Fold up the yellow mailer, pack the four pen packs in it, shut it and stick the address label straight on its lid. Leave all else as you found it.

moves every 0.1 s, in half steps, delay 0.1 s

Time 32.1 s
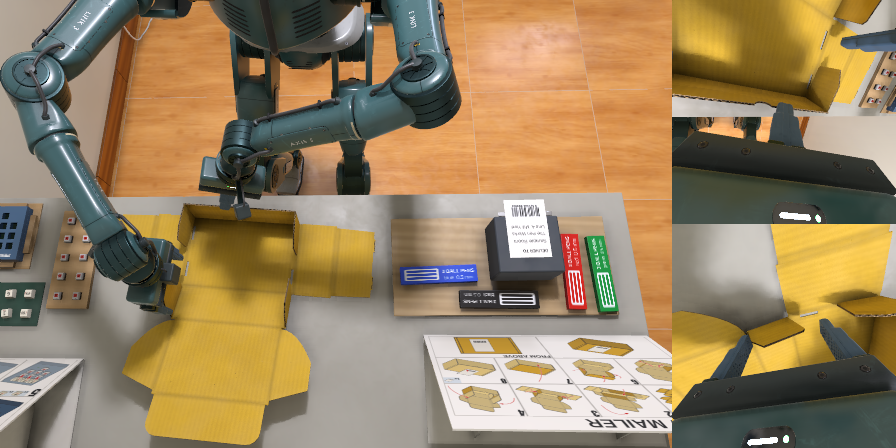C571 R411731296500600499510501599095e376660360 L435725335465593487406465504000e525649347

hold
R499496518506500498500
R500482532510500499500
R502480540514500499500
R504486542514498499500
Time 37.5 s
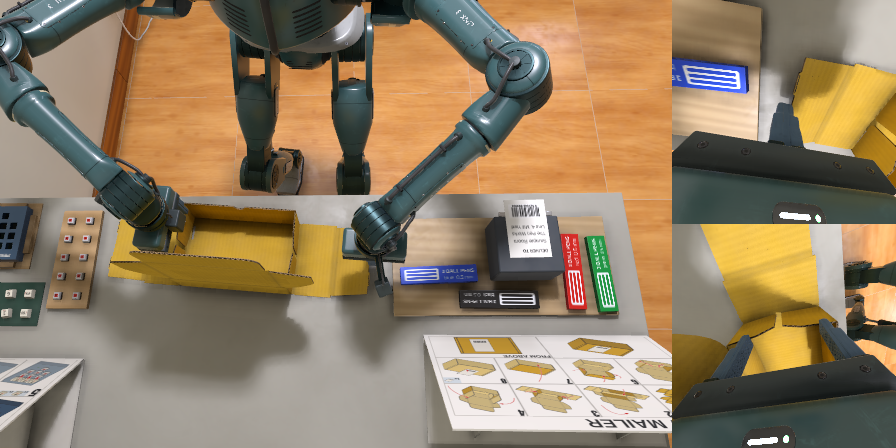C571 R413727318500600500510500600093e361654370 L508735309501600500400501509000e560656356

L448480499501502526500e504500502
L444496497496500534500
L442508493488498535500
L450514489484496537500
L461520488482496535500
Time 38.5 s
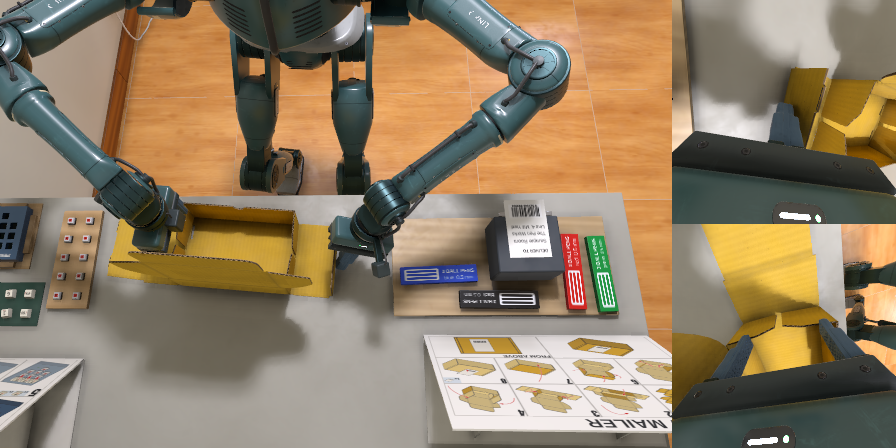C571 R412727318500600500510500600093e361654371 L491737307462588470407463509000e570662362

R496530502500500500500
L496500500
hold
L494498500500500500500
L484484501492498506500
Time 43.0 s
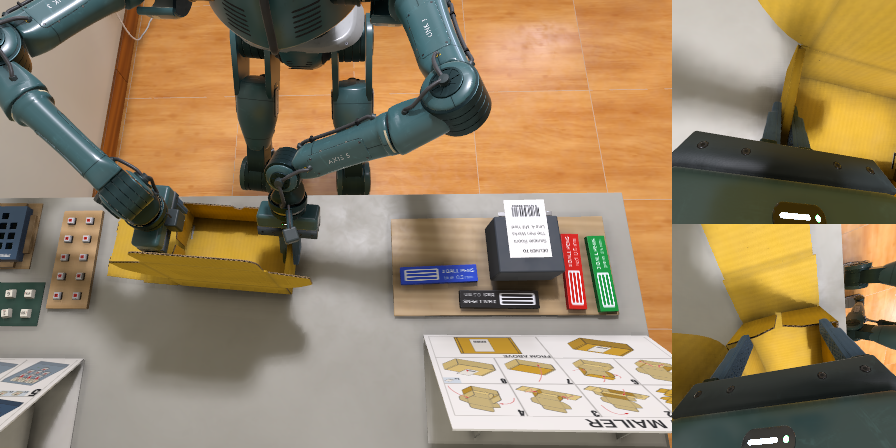C571 R412727318501600500510500600094e361654371 L468737309495586449400500509009e536655347

L500550496
L500548498
R498522500 L502544498e492520496
L502546498
hold
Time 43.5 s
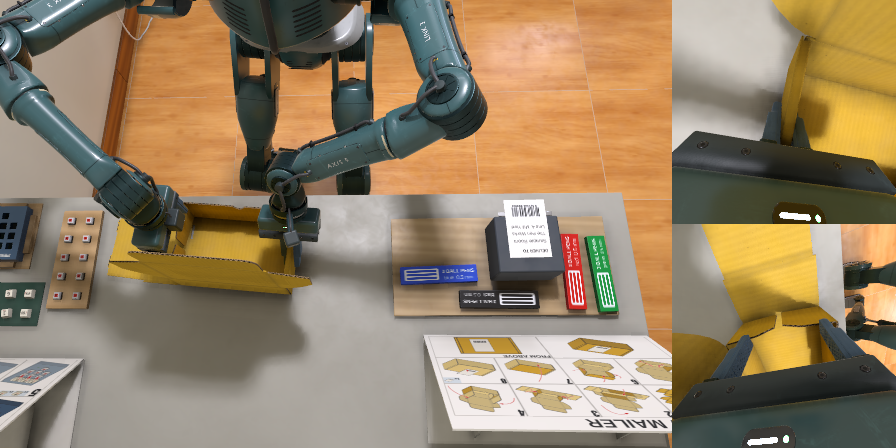C571 R412727319500600500510500600094e361654370 L468741309496586450400501509010e535658346

hold
hold
R474494499500476500460 L500540494500502500517
R450472499500450500460 L500542494
R428468494498428498460 L502540492498502496500
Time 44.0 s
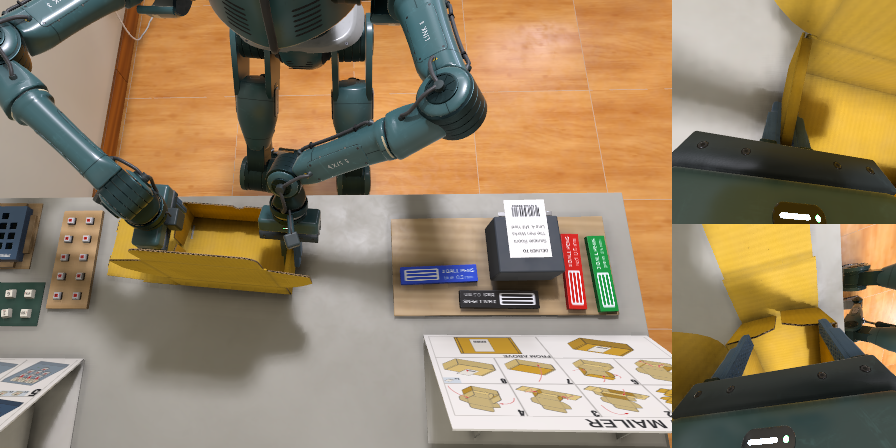C571 R409725319500600501498499600083e358653373 L467741309495587451400500510016e535658346

R418482496498416500460e456502542 L507538490494500492500
R410494497500410500460e458506542 L509538490493498490500
R410498497500410500460e462510540 L509538490493498490500
R410506497500408500460e466514536
R410518497500408500460 L507536490
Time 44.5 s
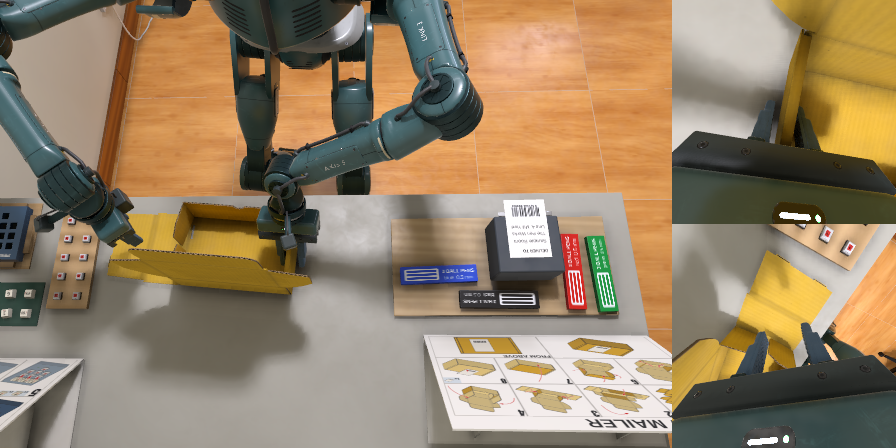C571 R389721320500600499435501576042e349655382 L468742309499588452401505511027e534658346

R416544500502412500467 L505528490
R426568502502420500500 L505520490
R452586501500444500500 L505518490
R478590499500472500500
R494580498
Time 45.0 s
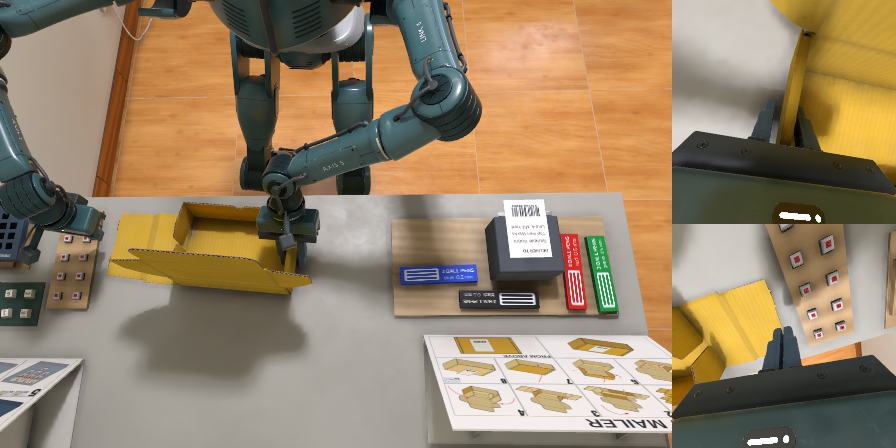C571 R369733321500600500401500514000e342663389 L468741309500588452401506511027e533657346

R500560496e507516488
R512532497e507504490
R522512495e506496492
R522510497
hold
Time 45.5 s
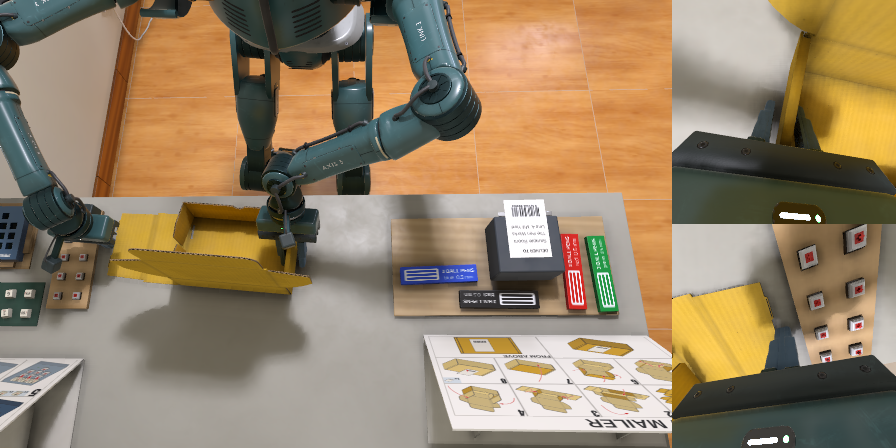C571 R369745321499600500401499510000e344666387 L468741309500587451401506510027e533657346

hold
R512496497
R510480499500498496500
R516464497
R522456497
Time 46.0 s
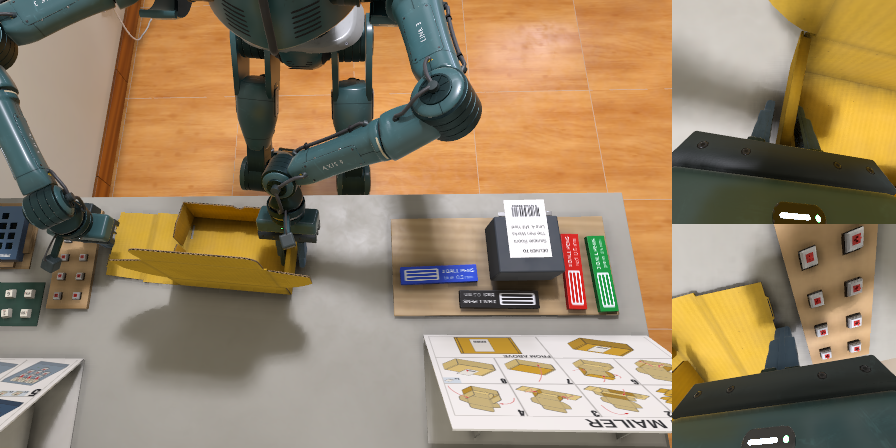C571 R370742321499600500401499510000e344665387 L468741309500587451401506510027e533657346

R532458496
R538460494500498496500
R546470492499498486500
R551482489497500474500
R553498487492500468500
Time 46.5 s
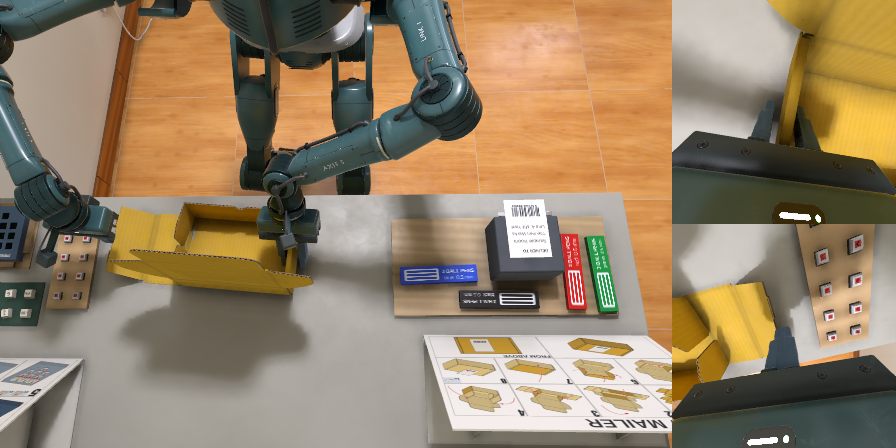C571 R376732320504600499401504510000e344662387 L469741308500587451401506510027e534657346

R555510485482502465500 L500520494496500498500
R545512482478504467500
R535520482476506469500
R519538487471510478500
R504548494467514488500
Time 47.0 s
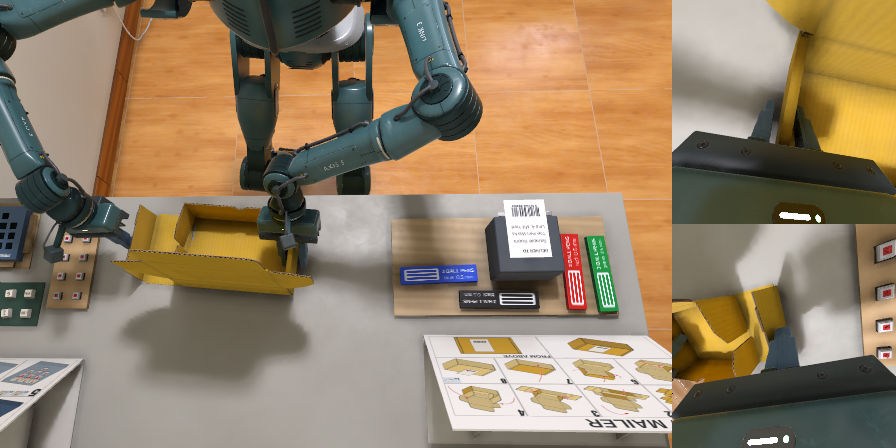C571 R388736316531592477406534509000e339668394 L469741308500587451401506511027e534657346

R506518500466514496500
R512480501468512498500e482494543
R512474499480506499500
R506490498492502500500
hold
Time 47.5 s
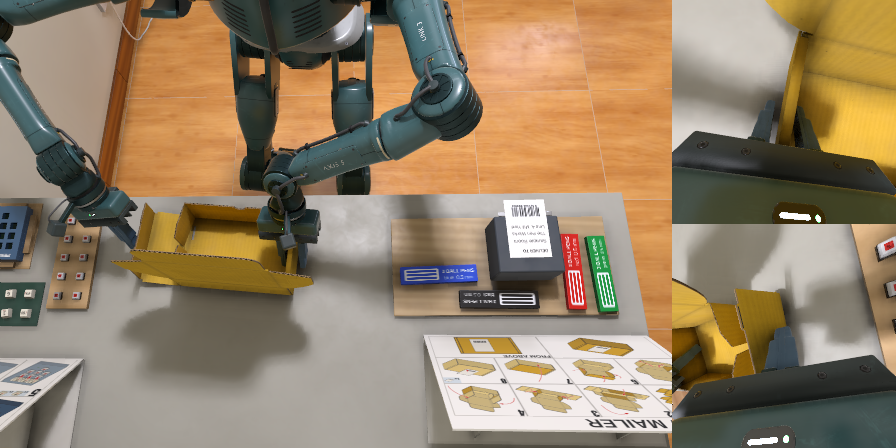C571 R389735316530584455408538509000e335669403 L469741308500587451401506511027e534657346

hold
R514486497492504498540
R526470497484508493540
R530466498488504491540
R530474498497500490540
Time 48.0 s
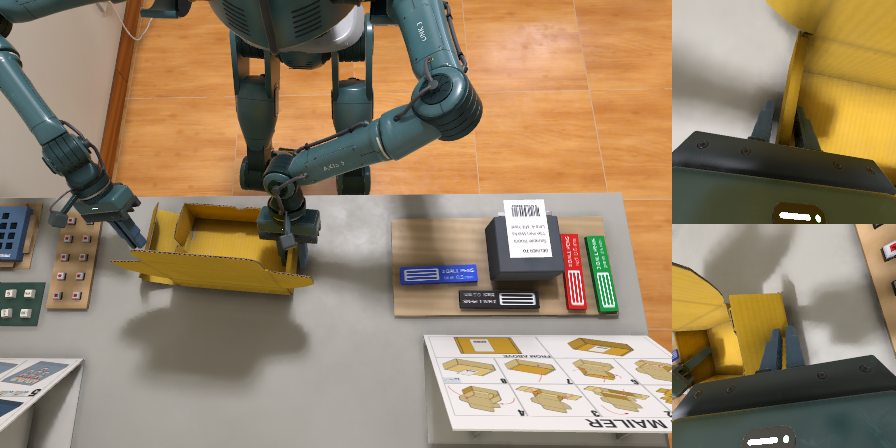C571 R393729316531579446409542509016e334669405 L469741308500587451401506511027e534657346

R532484496501500488500
R534490496501500488500
R536496496501500490500
R540500494
R548504495502498502500
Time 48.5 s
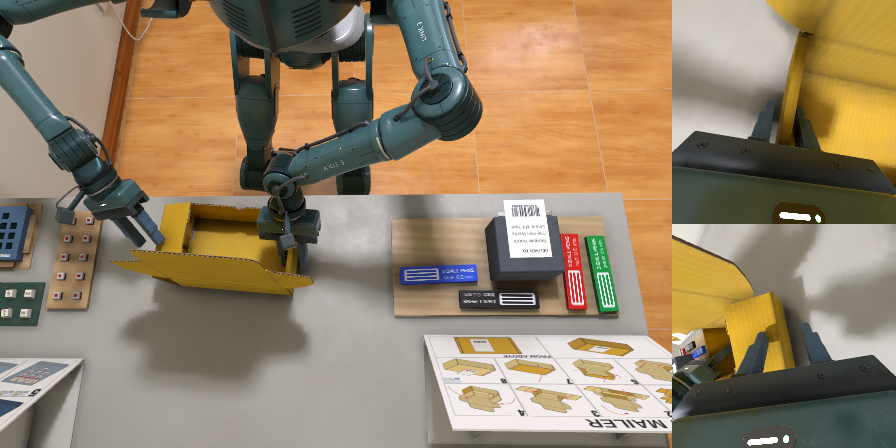C571 R401726315538575446414550508047e335669403 L469741308500587451401506511027e533657346

R554510495502498508500e525490449
R550516495503500518500
R544520496505500526500
R534524496506500532500
R522522493504500536500
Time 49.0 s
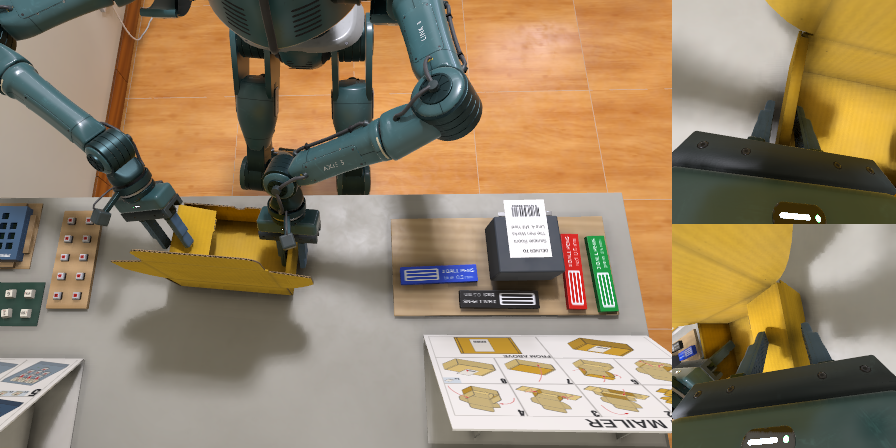C571 R414727314528580447408538508047e341666391 L469741308500587451401506511027e533657346

R512520495502500536500
R506520496502500534500
R502524496504500532500
R500524496504500530500
R500516496503500520500
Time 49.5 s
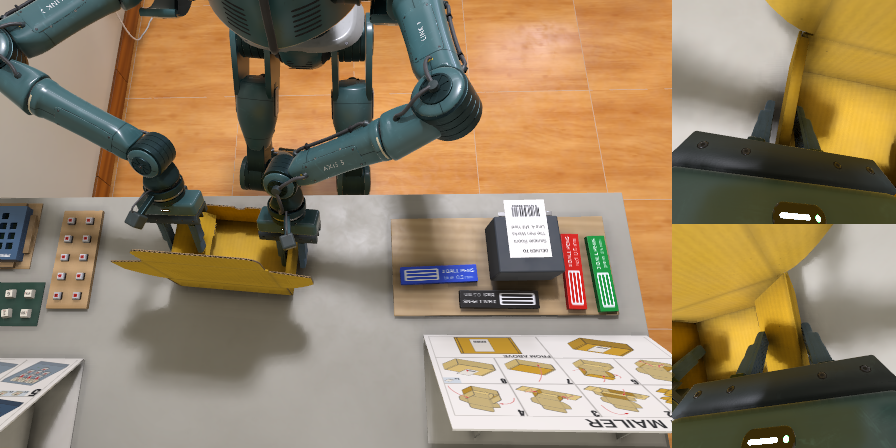C571 R417732314502586449401508509047e351664377 L469741308500587451401506511027e533657346

hold
hold
hold
R496508496500500502490
R492512494500500504490
R488516495502500502490
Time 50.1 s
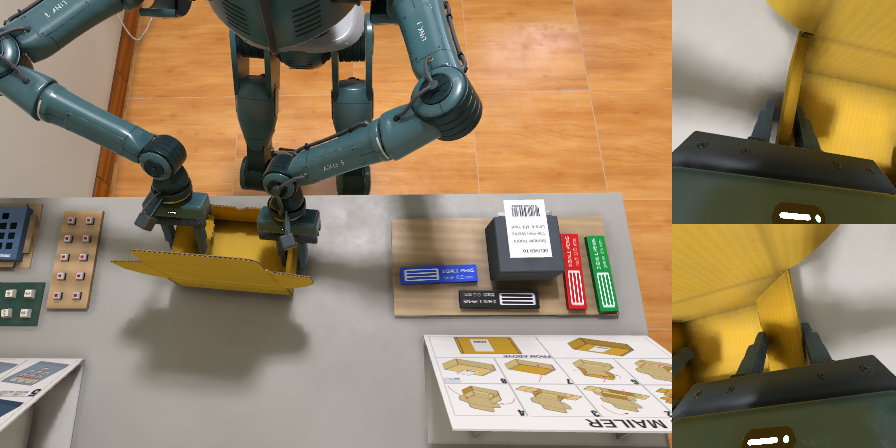C571 R416733313496586450400500510041e355663374 L469741308500587451401506511027e533657346

R490518497502500500490
R486522499500500500471
R484526499
R486530499
R490530499e498504502
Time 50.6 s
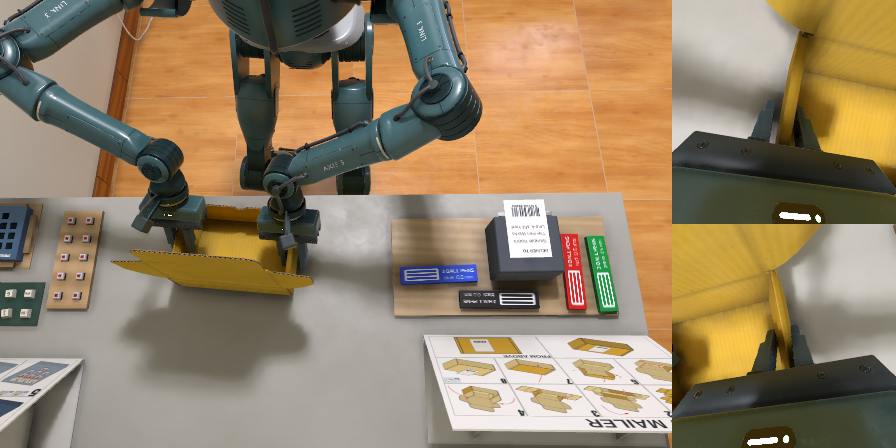C571 R413736313495586449400500510016e353665375 L469741308500587451401506511027e533657346

hold
hold
R496522500
hold
hold
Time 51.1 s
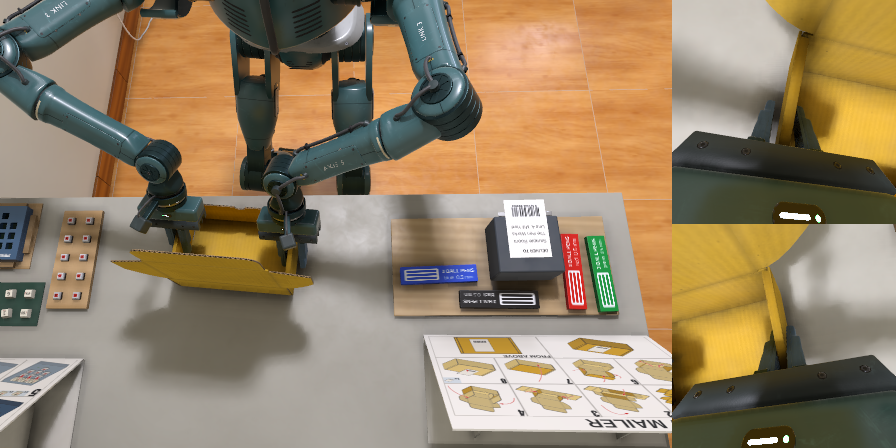C571 R412737313495586449400500509009e353664376 L469741308500587451401506511027e533657346

R496534498
R498546496
R498548496504500498500
R496546500
R496548500
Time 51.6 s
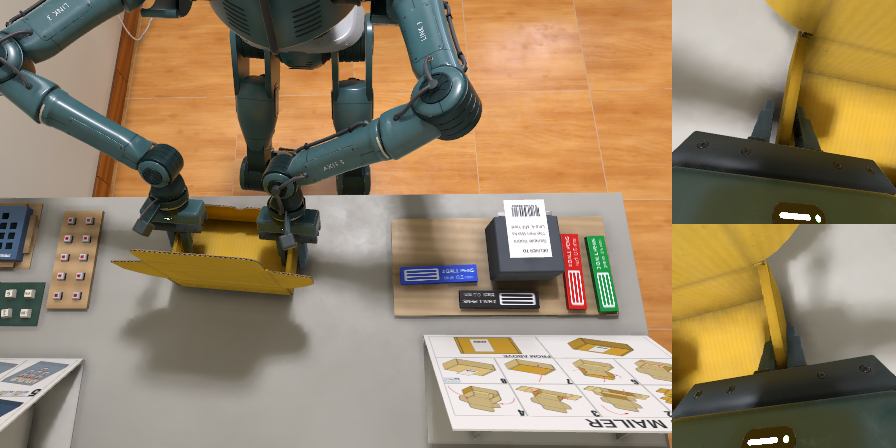C571 R412740313495586449400500509009e354666375 L469741308500587451401506511027e533658346

R496550500
hold
R496544498
hold
hold
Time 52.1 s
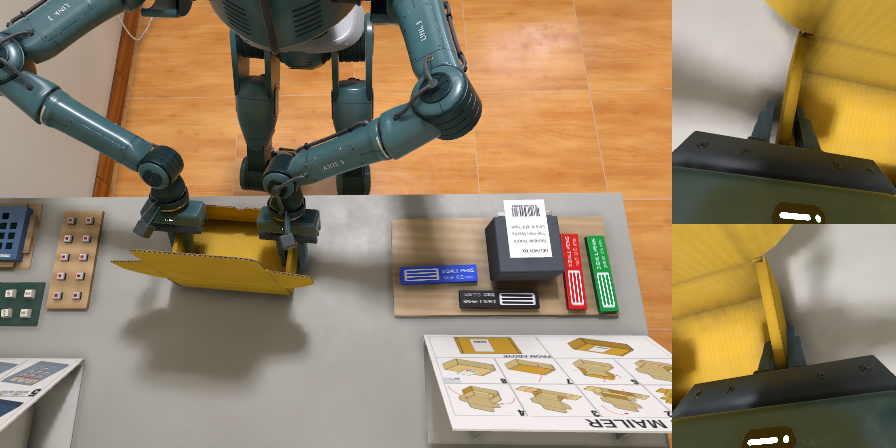C571 R412741313495587450400500509009e354666375 L469741308500587451401506511027e533658346

hold
R496544496500500500517 L500508496496498500540
R496544494500500502500 L500492498498498504540
R494542494498500506500 L502460504500498506540e518470509
R490540491496500508500 L502426508502498506540e527450515
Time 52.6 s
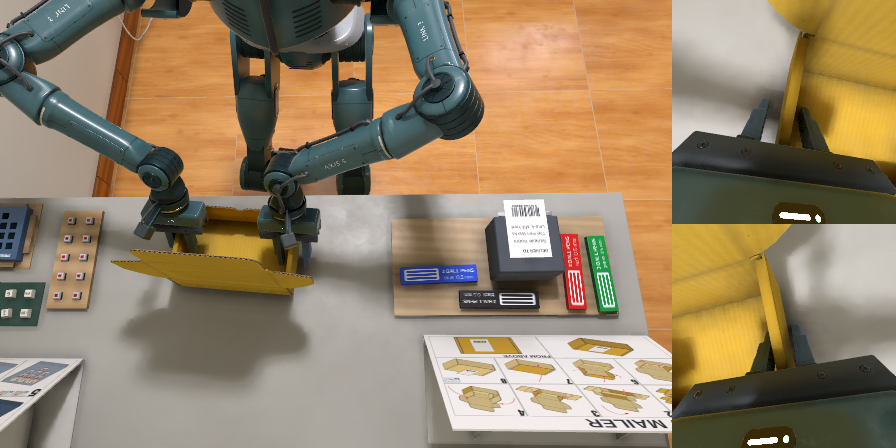C571 R412742313495588452400499509026e354666374 L469737309499587451401504510051e535655347

R490540491495502510500 L501410512508498506540e531446520
R488540491495502512500 L509416517512500505540e535454522
R490540491495502510500 L549444513522500501535e561470527
R492534492 L596474509530498498500e588490535
R494508494494502502500 L620486506534496498500e598502541
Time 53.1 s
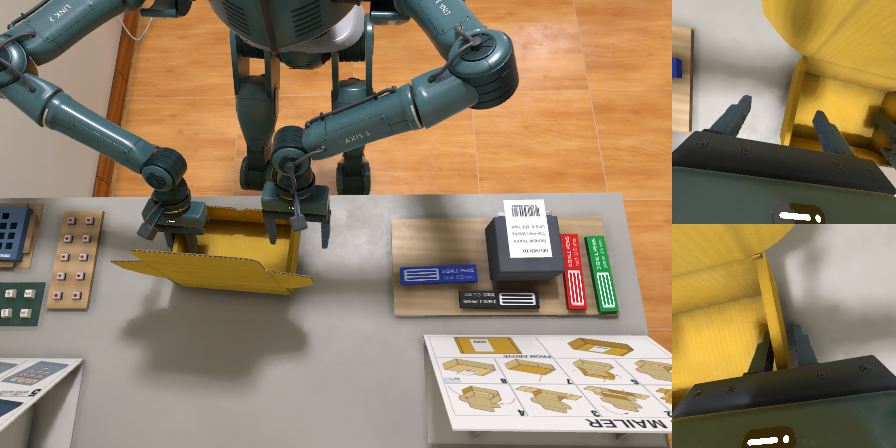C571 R411742313491588453401494508026e356666373 L476720314497592462400500509091e544646352

R498474496494502498500 L624488509534498498500e596508547
R500444500496502496500 L624484509532498498500e582510546
R503424510500500494500 L626484511530498496500e572512546
R501422516504500494500 L628488505524496495500e564514545
R495426522508500494500 L628494495516496497500e561516549
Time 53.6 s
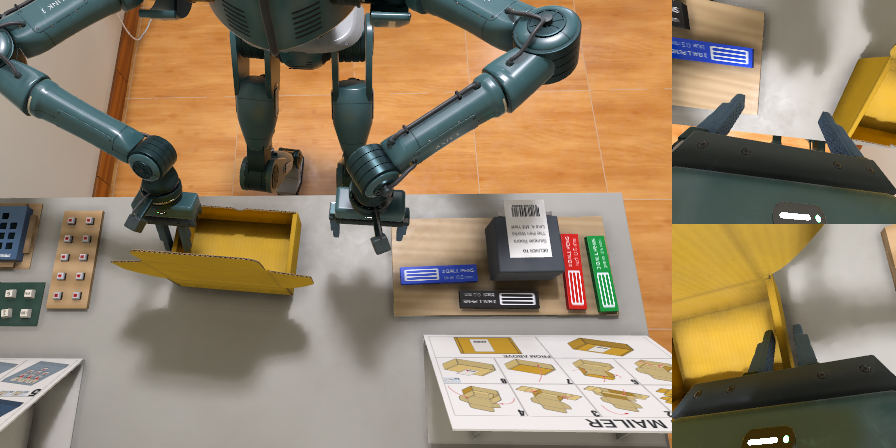C571 R412730315494588454400498509026e353661376 L509715316499599490400500507104e568648364

R466438536514500497500 L625498489e557518551
R433450551522500497500 L623502484500498498500e553524551
R411456547524500497500 L623502482496496498500e547522551
R404458539526500497500 L625502481e540518548
R400458531526500497500 L625502481496498500500e532518542
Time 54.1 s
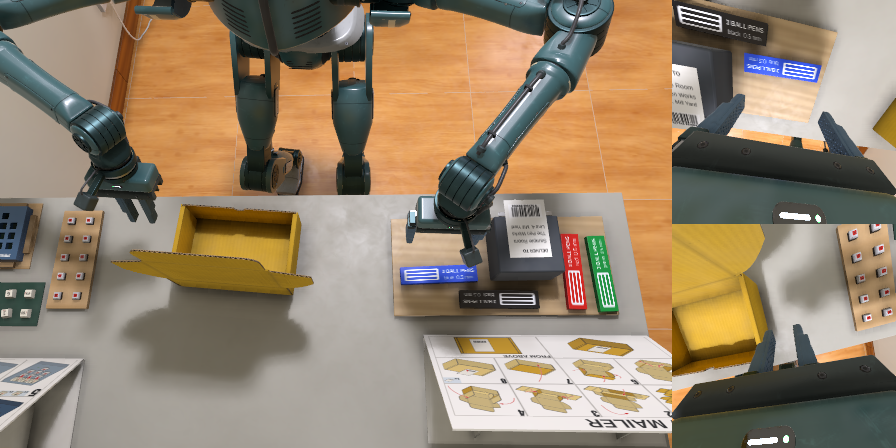C571 R397715325497595469400500509026e343655390 L542715312499600493400500505104e583653377

R405460523526500499500 L623502480496496500500
R439474513516500499500 L621502480496496498500
R478492503 L621502482496498498500
L625506485496498500500
R500502500 L625508491496496500500e509510515
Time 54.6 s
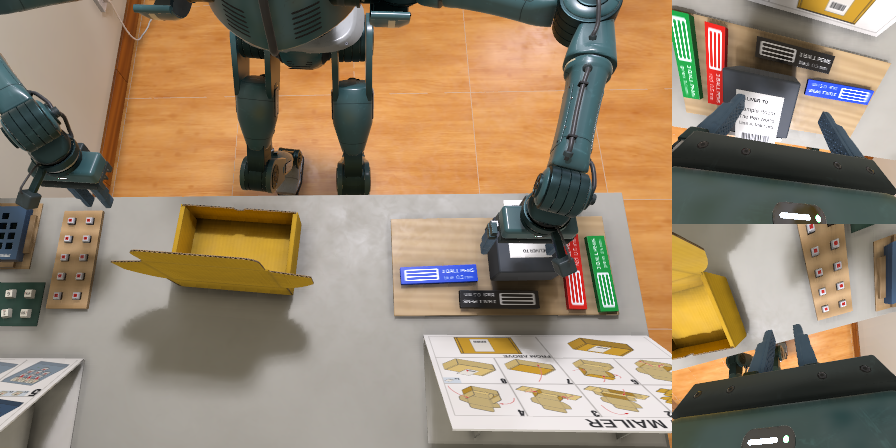C571 R381708329499598482400501509026e338655400 L574715307499599489400500502104e590658386

L622514498e505504510
L620518504496498498500
L616522508
L604522509498498498500
L568514506
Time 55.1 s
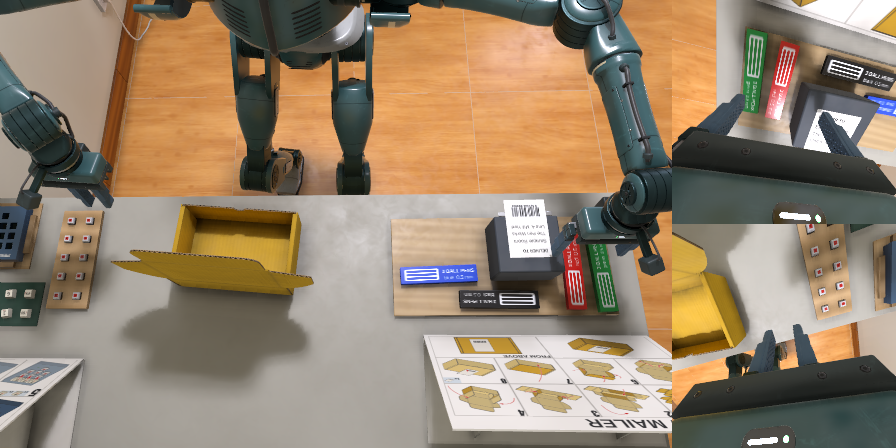C571 R381708329499598482400501509026e338655400 L606719308500599487400500501104e591661389

L532506502
L508502498
hold
hold
hold
L500500500
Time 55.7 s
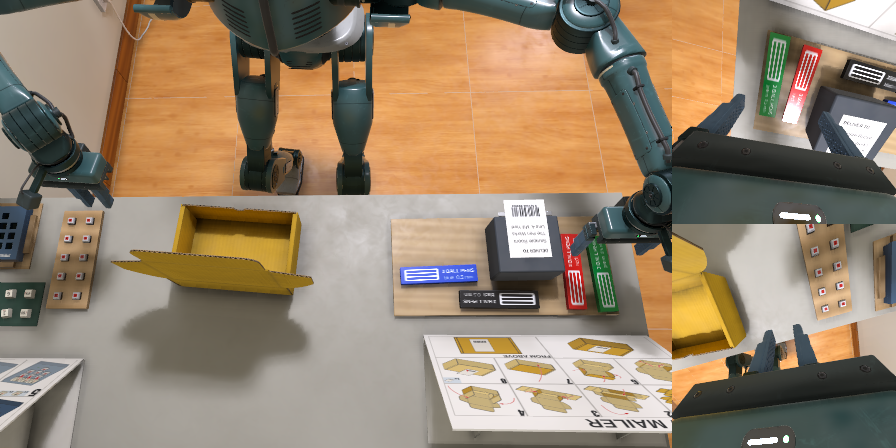C571 R381708329499598482400500509026e338655400 L613720308500599487400500500104e591662388

hold
R500500500
R500498500
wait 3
L499532488500500502500
L497562476500502502500
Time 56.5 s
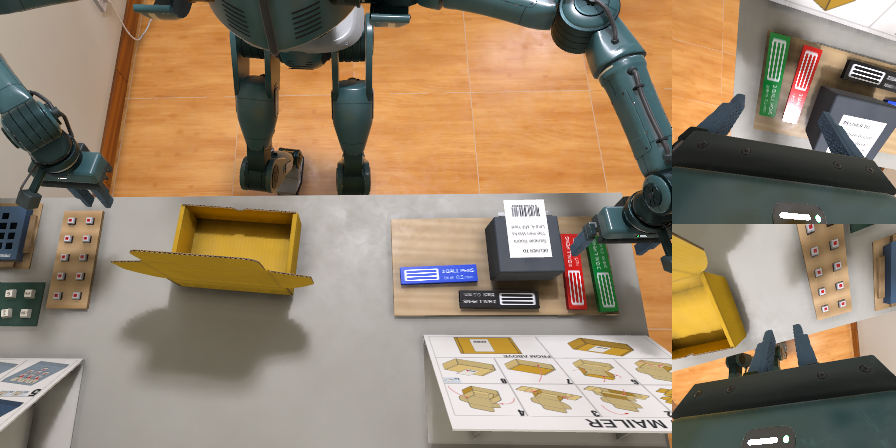C571 R381708329499598482400501509026e338655400 L613721308500599486400500500104e591662388

L499578476500502502500
L499572484
L500562492
L500548494e489514485
L500526496
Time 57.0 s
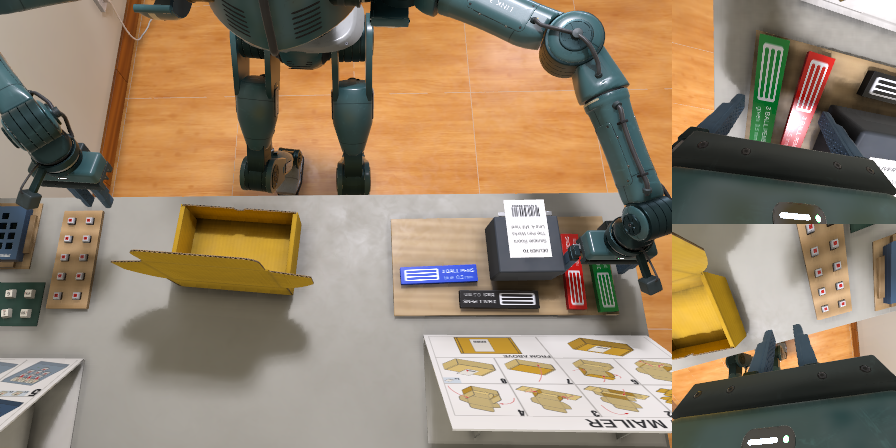C571 R381708329499598482400500509026e338655400 L613739303499599487400499501104e587669380

L500510498
hold
hold
L500498500500500500460
L500498500500500500460
L500500500500500500460
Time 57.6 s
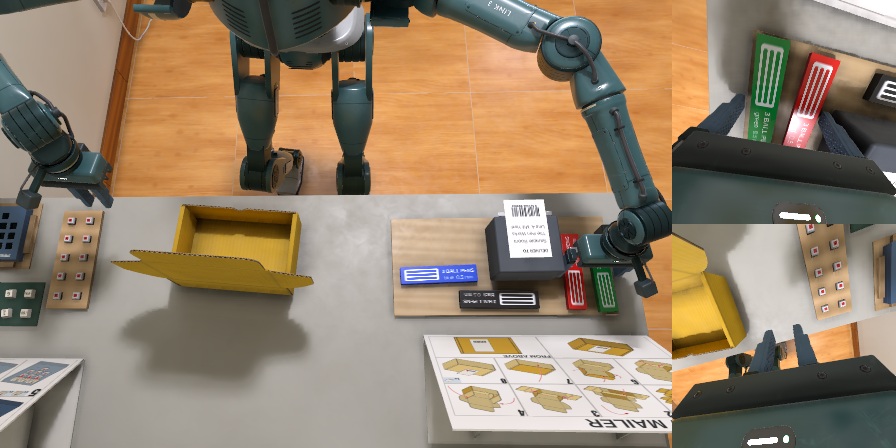C571 R381708329499598482400501509026e338655400 L613741303499599486400499501103e586669379

L500500500500500500460
L500500500500500500460
L500500500500500500460
L500500500500500500460
L500500500500500500460
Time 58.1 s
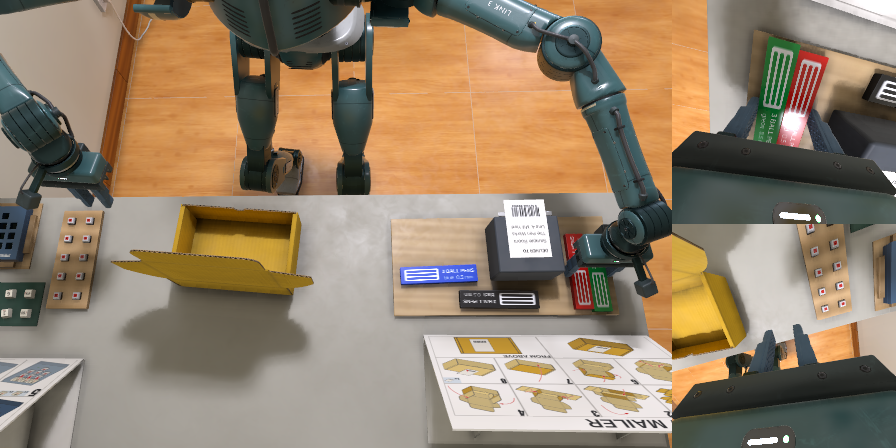C571 R381708329499598482400501509026e338655400 L612741303499599486400499501067e586669379

L500500500500500500460
L500500500500500500460
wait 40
L500492502
L500448508
L499398514
L485376513500494500500
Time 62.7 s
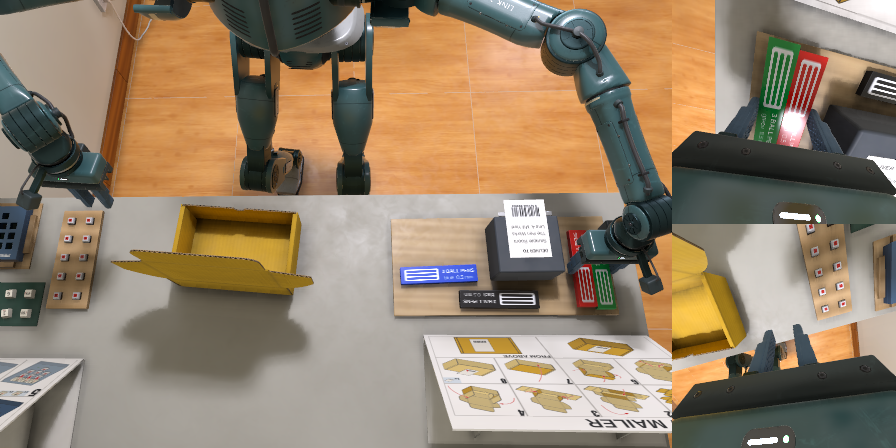C571 R381708329499598482400500509026e338655400 L613734304499599486400499501066e587668380

L461388510500488500500e512456533
L424428504500476500500e511468527
L390466500500466500500
L372490503500464500500
L365498511500466502500
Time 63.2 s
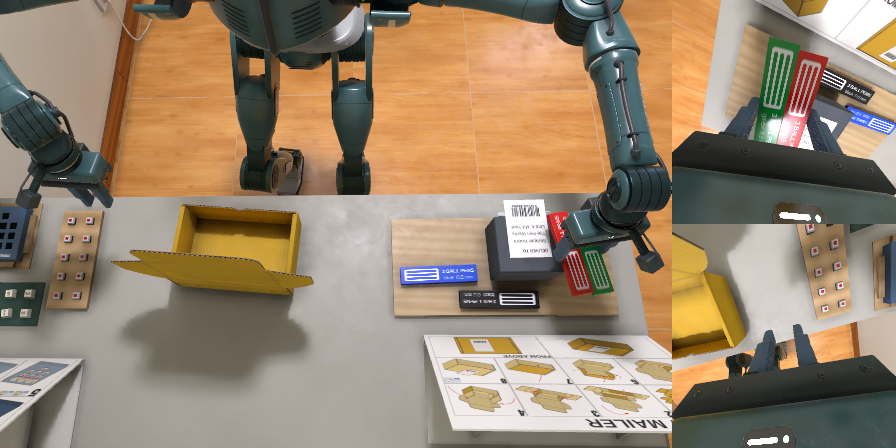C571 R381708329499598482400500509026e338655400 L595714306502599486402500481066e591659389

L367500515500468502500e494488492
L369500515502468502500e487480481
L367500515502468502500e480478469
L367500515500468502500e474478461
L367500515500468502500e466474454
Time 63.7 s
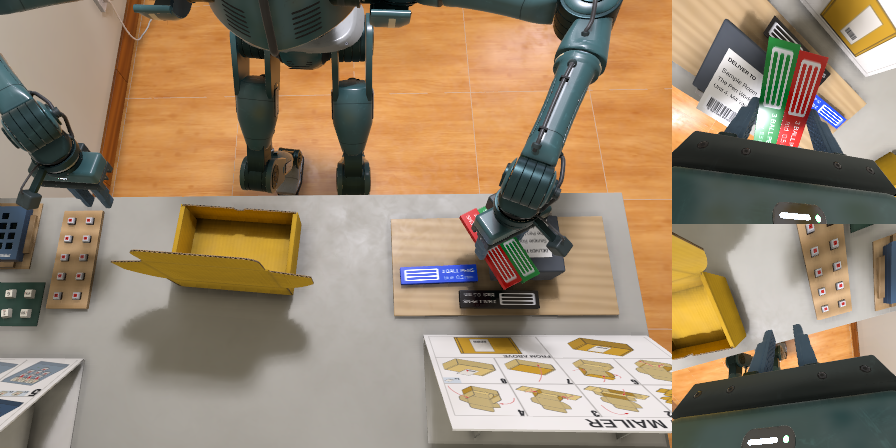C571 R381708329499598482400500509026e338655400 L560714310506599488412500453066e589656386

L369500515500466502500e457472446
L369500515500466500500e449474441
L369500515500468502500e439472439
L369500517502468502500e429474436
L371500517500468502500e419472438
